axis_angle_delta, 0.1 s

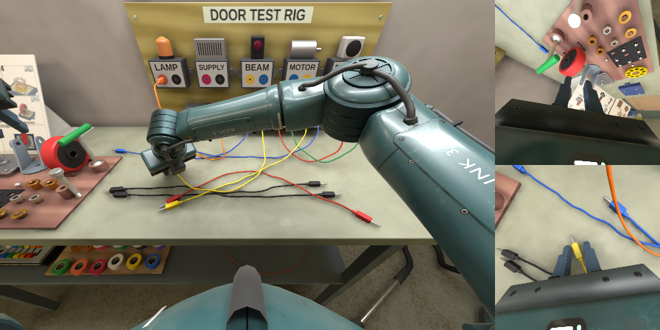R 479 219 16, 44 36 -82, 64 -77 1, 24. L 411 467 180, 46 33 -82, -59 81 0, 24. Base. Head 0 40. Camera 114 0 335, 77 0 -64, 0 -100 0

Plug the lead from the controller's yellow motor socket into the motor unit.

right position: 0.0 0.0 -0.3
left position: 0.0 0.0 0.0
base: 0.0 0.0 0.0
head: -0.1 0.0
